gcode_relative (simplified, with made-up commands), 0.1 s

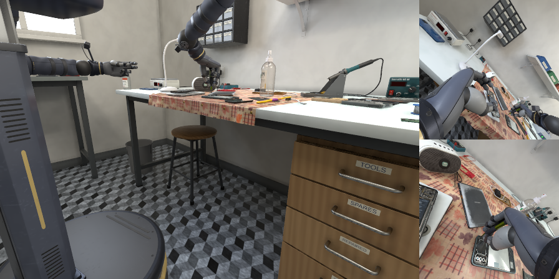R 580 -157 816, 15 -5 -99, 94 -32 16, 2, tips 15 37 124, 24 56 126, 5 53 124, -10 42 56, -22 42 51. L 470 230 905, 29 -96 0, -96 -29 0, 35, tips 15 -22 124, 24 -72 125, 6 -72 125, -10 -40 66, -22 -39 59. Base. Camera -283 -670 856, 82 49 -29, 52 -86 0

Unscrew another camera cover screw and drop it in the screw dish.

T1 G91 G1 X-0.5 Y-0.5 Z0.0 A-0.1 B-0.1 C4.3 S0.0
T1 M100 (ring) -0.9 1.1 -1.0
T2 G91 G1 X0.0 Y0.0 Z0.0 A0.0 B0.0 C0.0 S34.6
